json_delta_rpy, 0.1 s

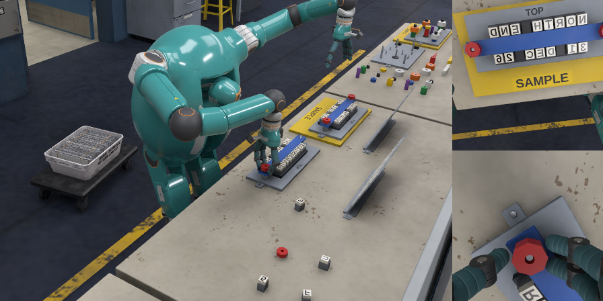R 412 -57 62, -1 -1 -100, -95 31 1, 32, tips 0 -25 145, 12 24 146, -12 24 146. L 276 517 248, 1 0 -100, 3 -100 0, 126, tips 0 75 145, 12 -74 147, -12 -74 147. Base. Camera 1284 -1199 954, -58 63 -51, 72 70 4

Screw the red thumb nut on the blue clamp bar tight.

{"right": {"position": {"x": 0.1, "y": 0.9, "z": -0.4}, "rotation": {"roll": 0.4, "pitch": 0.1, "yaw": 11.8}, "grip": 0.25}}
